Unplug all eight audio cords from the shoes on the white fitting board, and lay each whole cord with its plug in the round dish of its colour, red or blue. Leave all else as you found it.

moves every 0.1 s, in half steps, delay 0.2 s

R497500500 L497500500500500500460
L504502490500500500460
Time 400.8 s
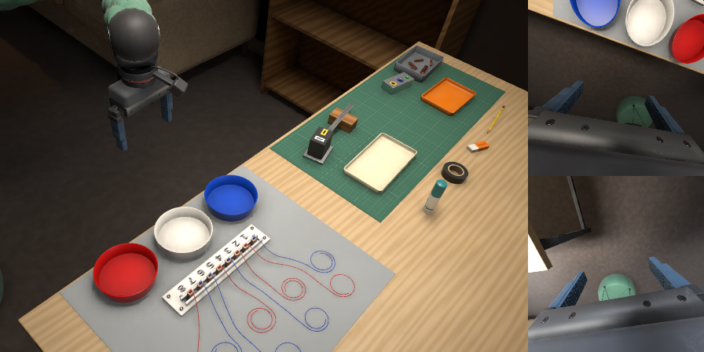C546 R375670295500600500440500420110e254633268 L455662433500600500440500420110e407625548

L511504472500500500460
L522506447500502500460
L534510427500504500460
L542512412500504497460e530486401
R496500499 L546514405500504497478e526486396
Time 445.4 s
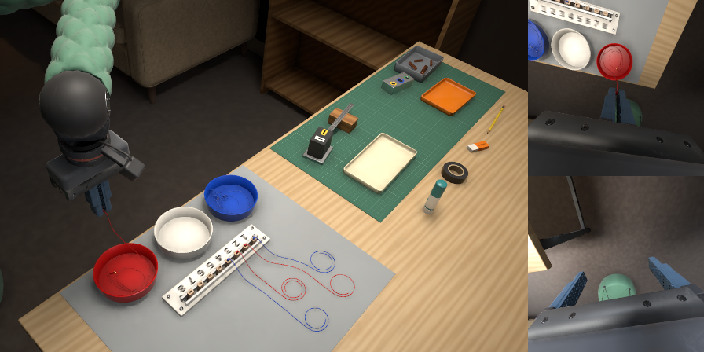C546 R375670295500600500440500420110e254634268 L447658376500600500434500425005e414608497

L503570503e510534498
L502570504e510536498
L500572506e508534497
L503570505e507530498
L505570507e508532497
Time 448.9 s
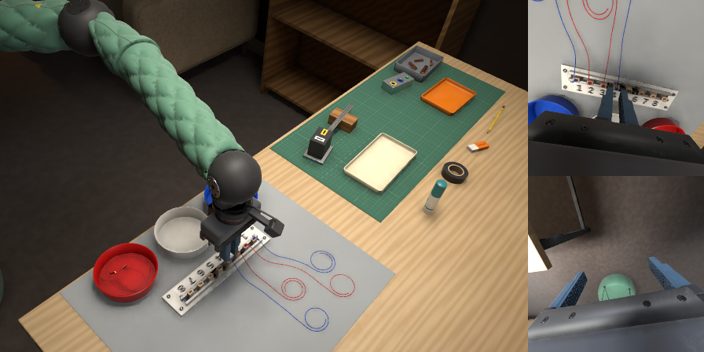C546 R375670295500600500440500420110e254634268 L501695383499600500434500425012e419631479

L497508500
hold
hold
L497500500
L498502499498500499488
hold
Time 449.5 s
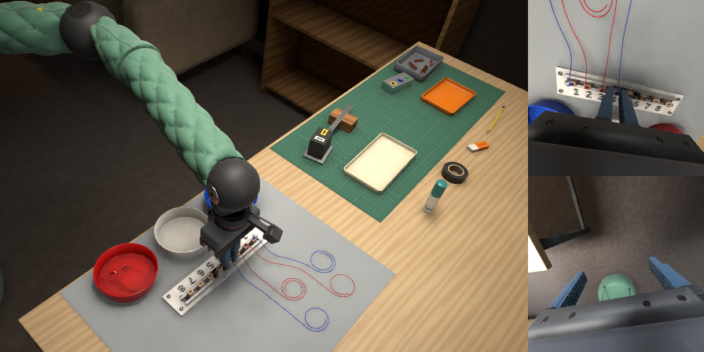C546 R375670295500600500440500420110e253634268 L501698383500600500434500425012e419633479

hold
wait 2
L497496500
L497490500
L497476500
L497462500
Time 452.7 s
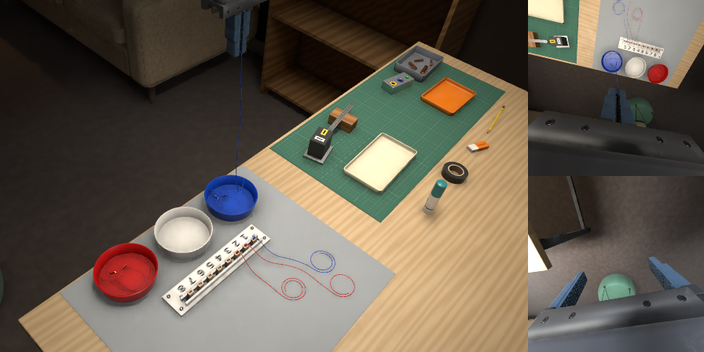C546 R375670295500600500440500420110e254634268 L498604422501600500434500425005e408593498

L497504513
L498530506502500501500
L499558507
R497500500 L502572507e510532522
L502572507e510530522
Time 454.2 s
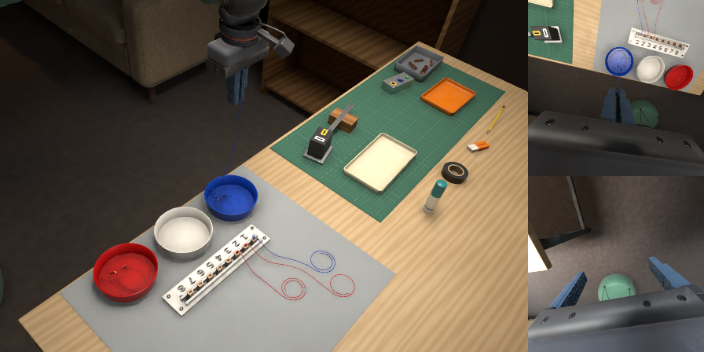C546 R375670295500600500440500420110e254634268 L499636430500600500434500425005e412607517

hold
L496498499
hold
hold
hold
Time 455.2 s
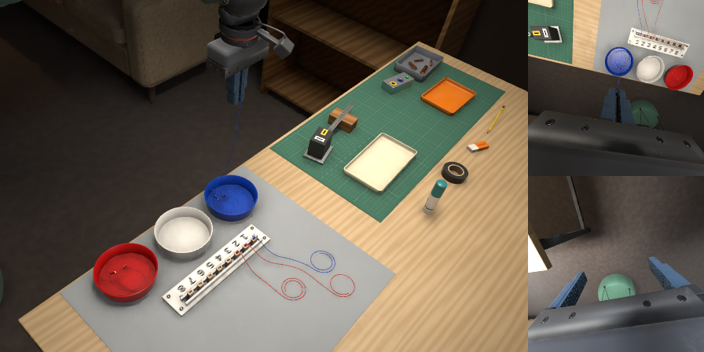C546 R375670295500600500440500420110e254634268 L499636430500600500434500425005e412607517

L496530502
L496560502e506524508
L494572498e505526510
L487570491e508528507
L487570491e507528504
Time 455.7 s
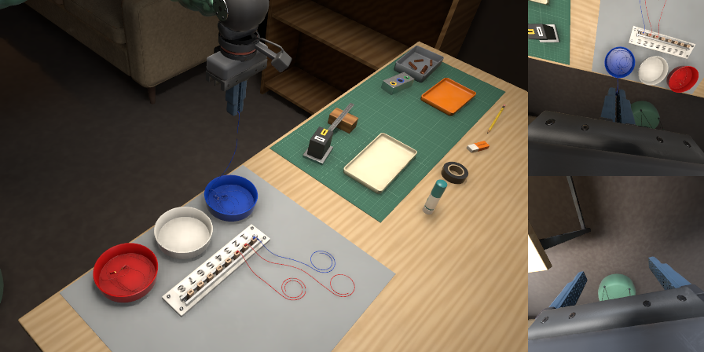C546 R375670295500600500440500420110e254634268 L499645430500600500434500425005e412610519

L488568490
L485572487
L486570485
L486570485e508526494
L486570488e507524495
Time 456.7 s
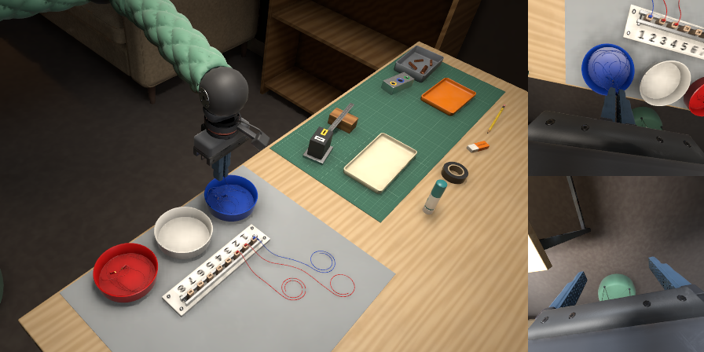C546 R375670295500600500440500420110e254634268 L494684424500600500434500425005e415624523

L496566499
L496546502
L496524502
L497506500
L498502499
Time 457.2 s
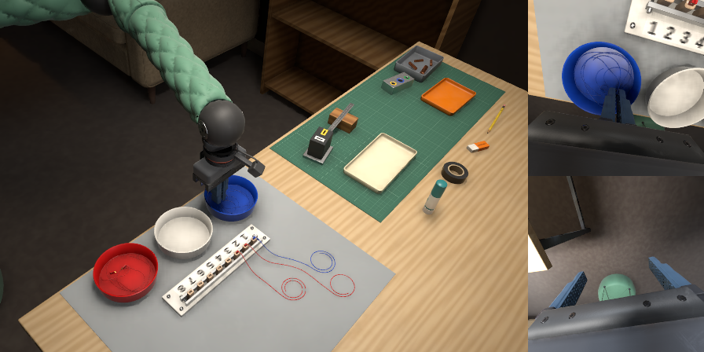C546 R375670295500600500440500420110e254634268 L493700424500600500434500425005e416631523

hold
hold
hold
hold
hold
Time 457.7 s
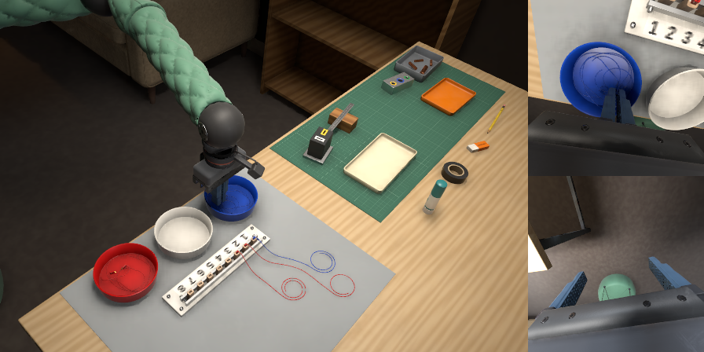C546 R375670295500600500440500420110e254634268 L493701424500600500434500425005e416631523

hold
hold
hold
hold
hold
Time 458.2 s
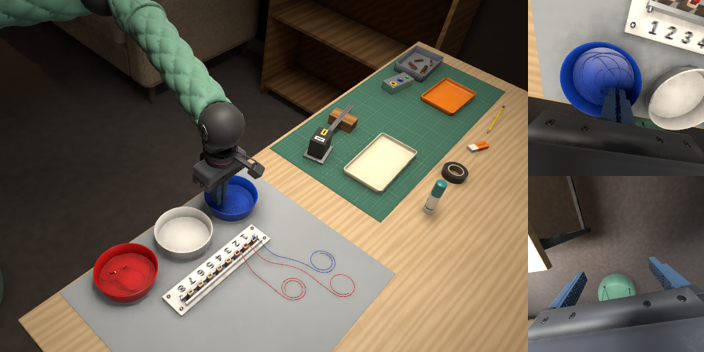C546 R375670295500600500440500420110e254634268 L493701424500600500434500425005e416631523

L499498502498500499510
L499498502500500500507
L497498500500500500500
hold
L497494500
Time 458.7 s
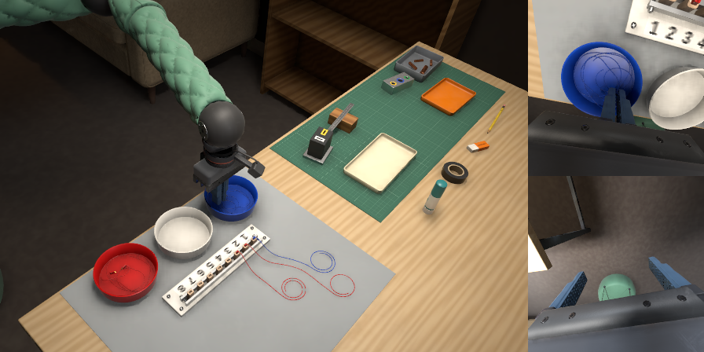C546 R375670295500600500440500420110e254634268 L493701424500600500434500425014e416631523

L497478500
L500460494
L506442478e503476466
L512440455e507472440
L520464428e513486408
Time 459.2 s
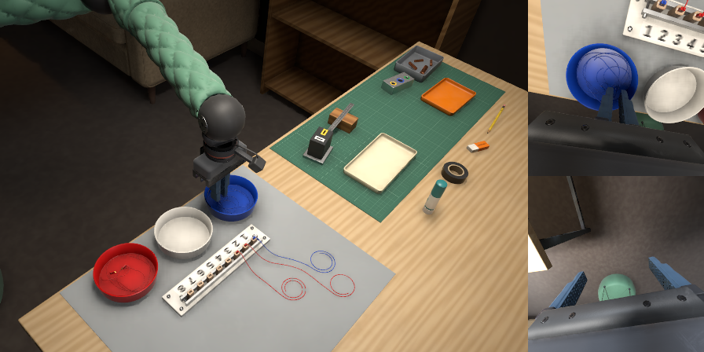C546 R375670295500600500440500420110e254634268 L494695423500600500434500425012e416630523

L526492406e516504384
R498502499 L528504403e512512376
L527506402e506514373
L526508409
R497498500 L520518428
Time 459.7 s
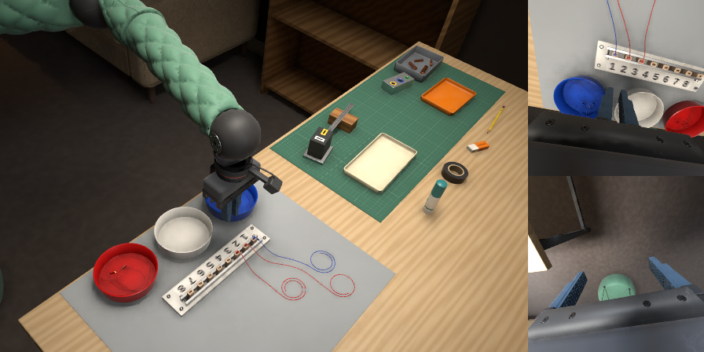C546 R375670295500600500440500420110e254634268 L501689401499600500434499425012e419627500

R499500502 L511528459
L503534484
L501528498
L497522500
R499500502 L497512500
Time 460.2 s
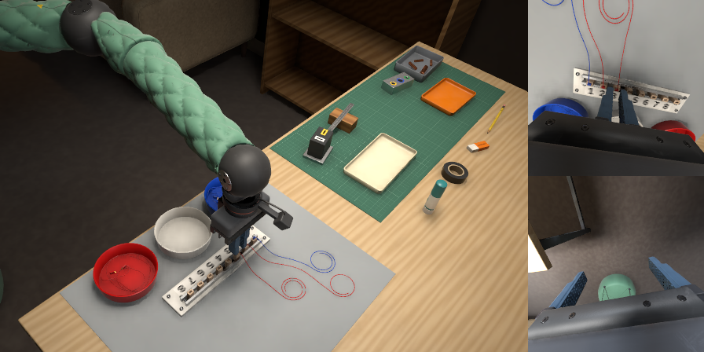C546 R375670295500600500440500420110e254634268 L505695388500600500434500425012e419632480

L499504502
R499500502
L497500500
R497500500
hold
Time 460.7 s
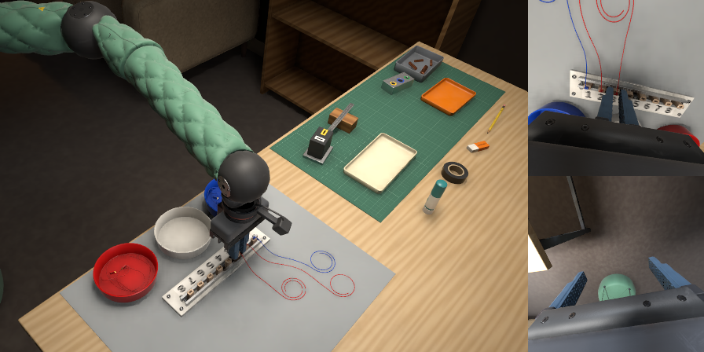C546 R375670295500600500440500420110e254634268 L505698387500600500434500425012e419633480

hold
L499500502500500500488
hold
R499500502
hold
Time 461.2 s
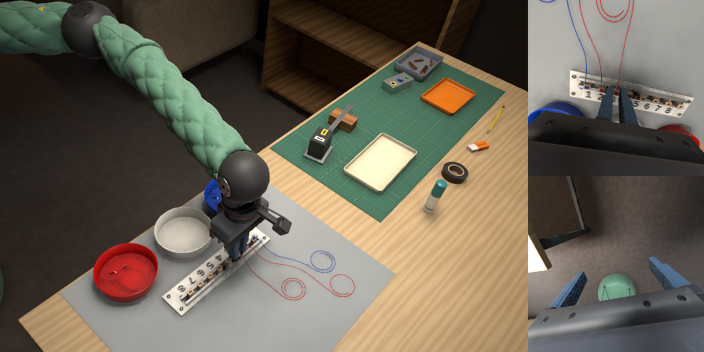C546 R375670295500600500440500420110e254634268 L505698387500600500434500425005e419633480

L497498500
L497492500
L497484500
L497472500e496488486
L497458500e496482483
L497442500e495482485
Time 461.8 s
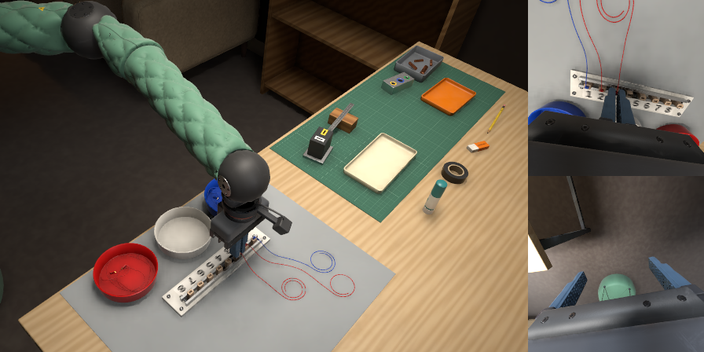C546 R375670295500600500440500420110e254634268 L505697387500600500434500425005e419633480

L499428502e493478483
L499408502e491464477
L497396500e488460474
L497392500e488460468
L499394502e485462466
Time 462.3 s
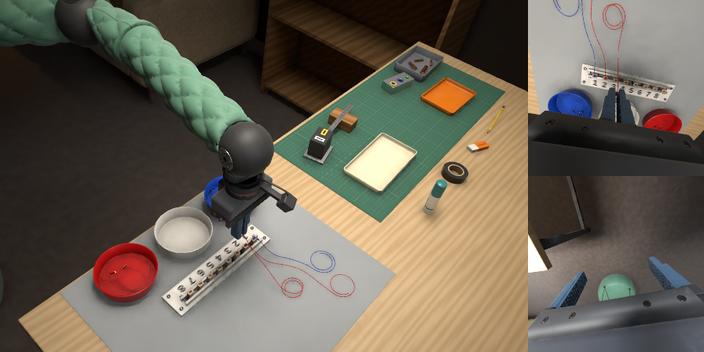C546 R375670295500600500440500420110e254634268 L505679387500600500434500425005e418624479

L499392502e484464460
L497394500e481464457
L496392502
L496394502
L496392502
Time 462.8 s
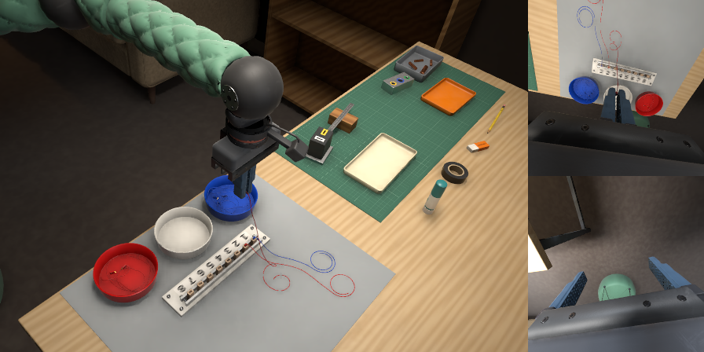C546 R375670295500600500440500420110e254634268 L505650387500600500434500425005e414612474

L486398498
L466402494e473456464
L443412493
L420430489
L405448484
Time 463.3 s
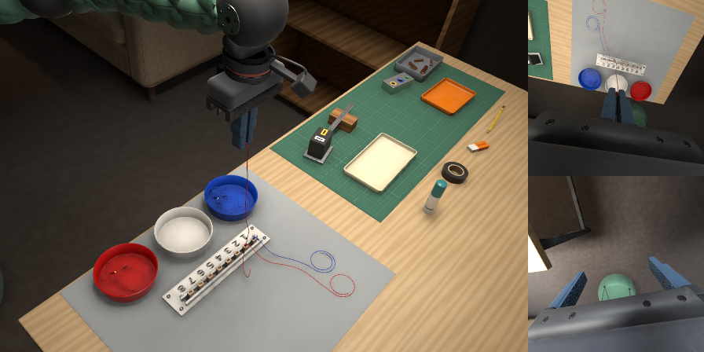C546 R375670295500600500440500420110e254634268 L502621387500600500434500425005e408600464

L401458483e492470543
L397464482
L394474482
L397486482
L398494481e496488526
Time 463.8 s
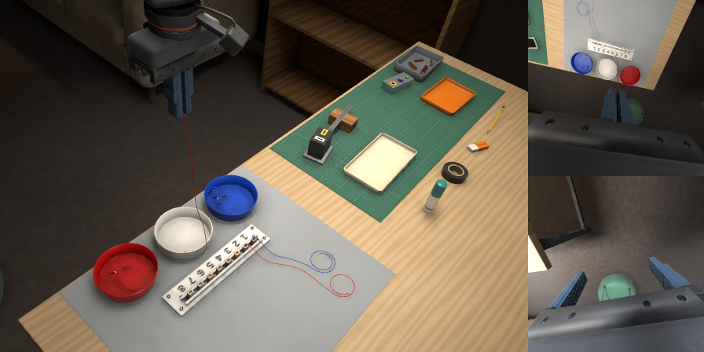C546 R375670295500600500440500420110e254634268 L477606382501600500434501425005e405590479

L404500483e496488520
R497500500 L420500486e497494513
L440502490e499498504
L463502494
L483510498
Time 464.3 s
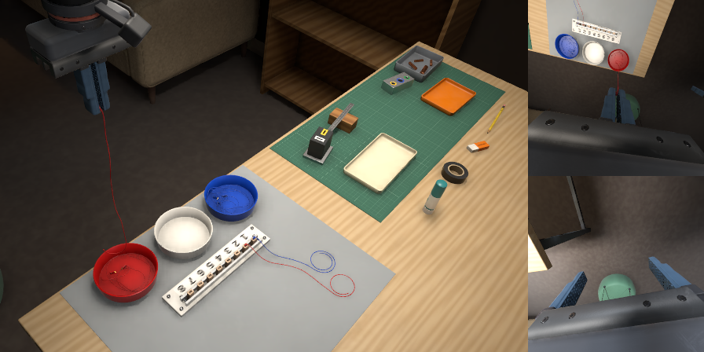C546 R375670295500600500440500420110e254634268 L452604377501600500434501425005e404585488

L496538505
L501564511
L502574513e518532519
L502572510e515528516
L503572508e515532513
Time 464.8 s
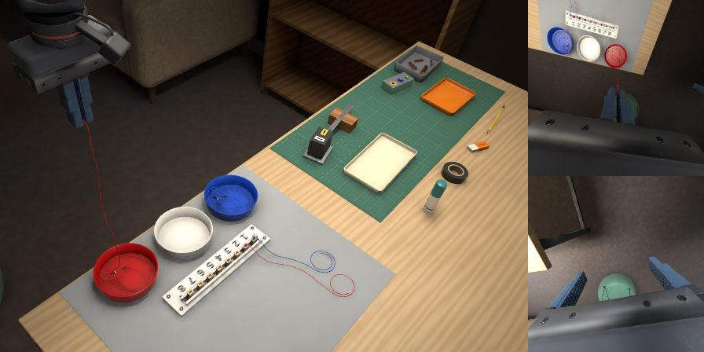C546 R375670295500600500440500420110e254634268 L447612377500600500434500425005e406589492

L505572507e515534510
L506572508e515534507
L503562505e513530503
L502536504
hold
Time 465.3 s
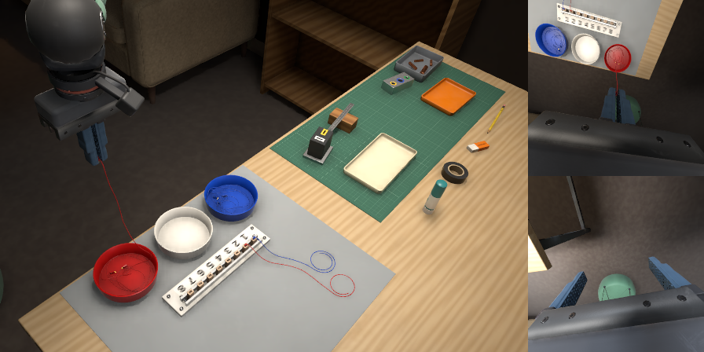C546 R375670295500600500440500420110e254634268 L449631379500600500434500425005e409596497

hold
hold
hold
hold
hold
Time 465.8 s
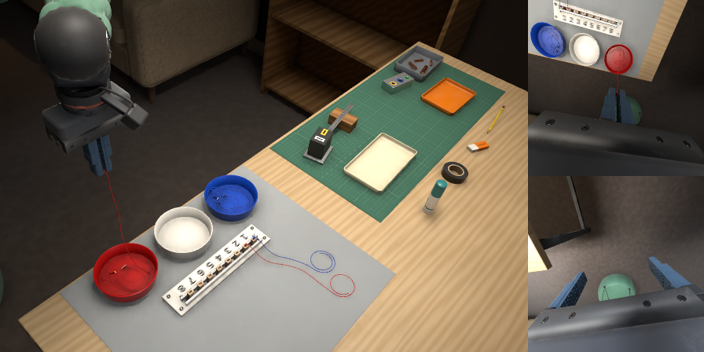C546 R375670295500600500440500420110e254634268 L449636379500600500434500425005e410598498

hold
hold
hold
L499506502
L500530503
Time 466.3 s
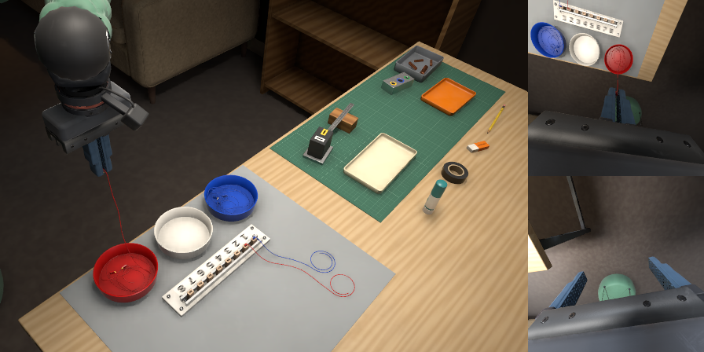C546 R375670295500600500440500420110e254634268 L450636379500600500434500425005e410598498

L502558504
L503572503e511530502
L502572501e511526496
L500568500e511528496
L500570500e511532496
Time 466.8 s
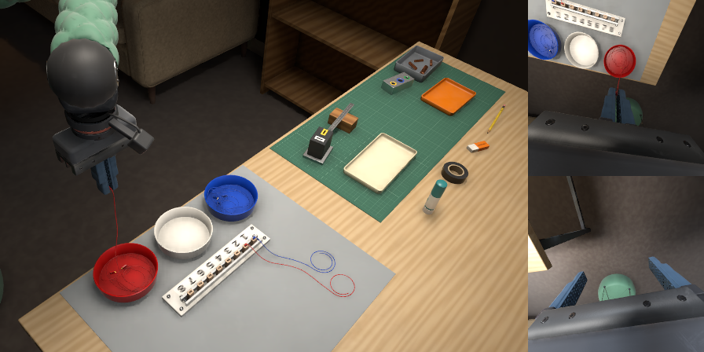C546 R375670295500600500440500420110e254634268 L450649380500600500434500425005e412603500

L501570498e511532494
L498572499e511532494
L495572496e511532494
L495568496e511532491
L496572499e509530489
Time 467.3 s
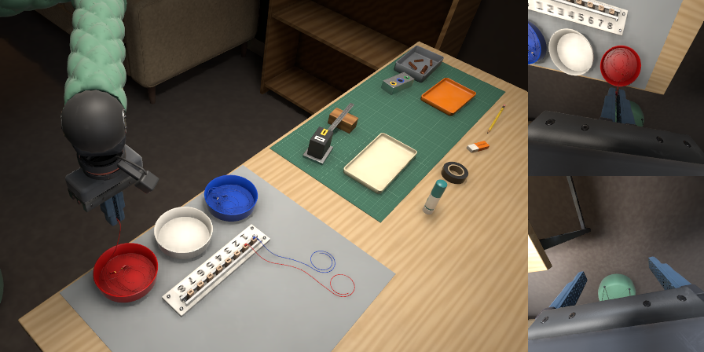C546 R375670295500600500440500420110e254634268 L451670379500600500434500425005e415612500

L495572496
L494570492
L495568488
L495570488e508530475
L495568488e507528477
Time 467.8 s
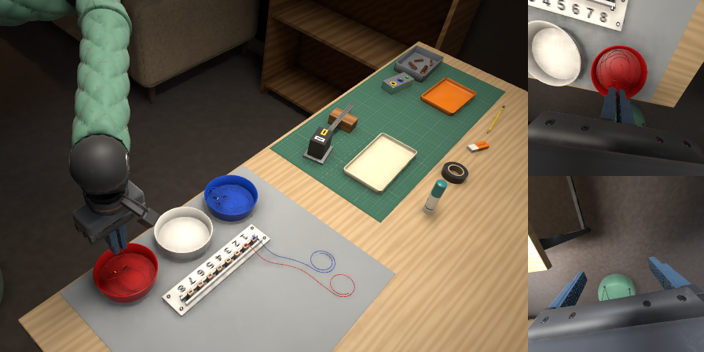C546 R375670295500600500440500420110e254634268 L450687377500600500434500425005e417618499

L495546493e505522485
L497526500
L496510502
hold
L499500502
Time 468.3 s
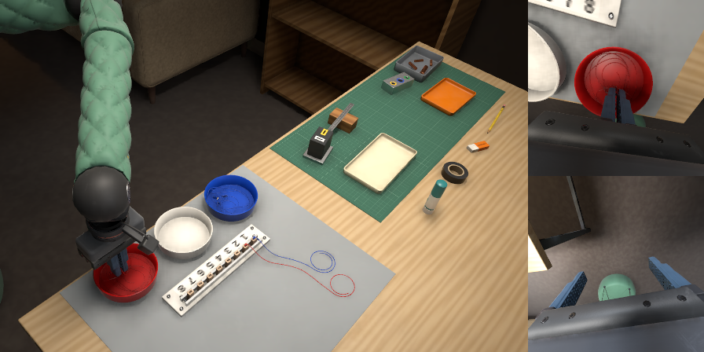C546 R375670295500600500440500420110e254634268 L449701375500600500434500425005e418624496

hold
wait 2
L497500500500500500510
L497500500500500500507
hold
hold
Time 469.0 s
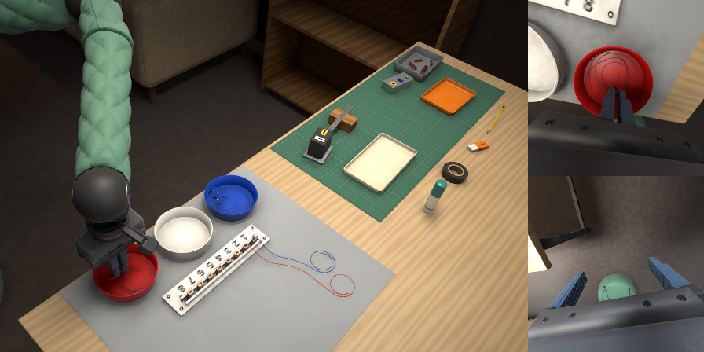C546 R375670295500600500440500420110e254634268 L449701375500600500434500425015e418624496

L499488502
L499472502
L510454504
L529438509e495480496
L555446516e497484495
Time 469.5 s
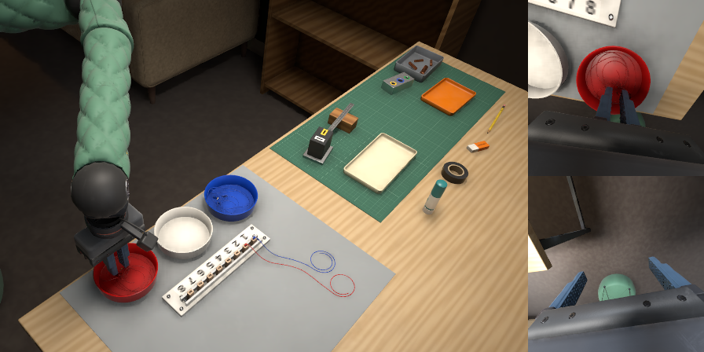C546 R375670295500600500440500420110e254634268 L449697375500600500434500425014e418623496

L580474524e501502490
L596498527e503514484
L601504529
L600502528
L601502529
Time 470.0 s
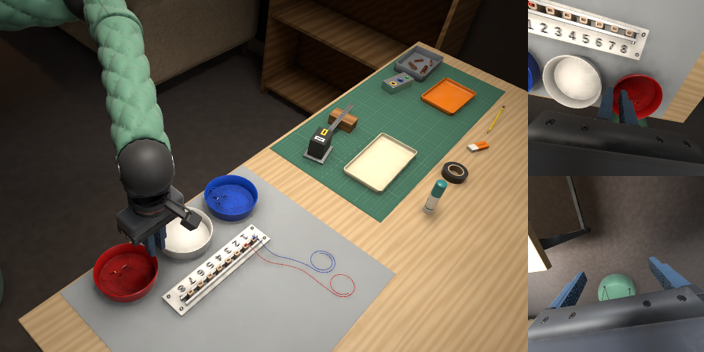C546 R375670295500600500440500420110e254634268 L469688381499600500434499425012e418621496

L600502528e503518460
L597502528e501514453
L597504528
L590510525
L565520519
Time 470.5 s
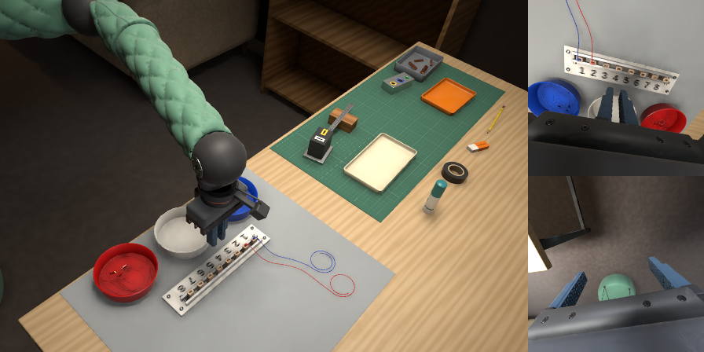C546 R375670295500600500440500420110e254634268 L497689389499600500434499425012e419626489

L535528509
L510532504
L500528500
L497520500
L497510500
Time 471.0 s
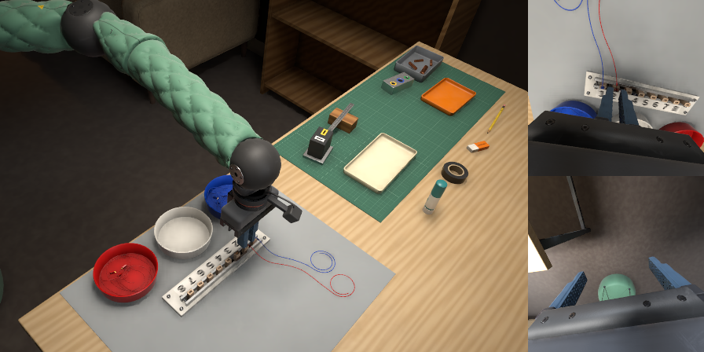C546 R375670295500600500440500420110e254634268 L509696392499600500434500425012e419632481

hold
hold
hold
L499500502
L499502502500500500488
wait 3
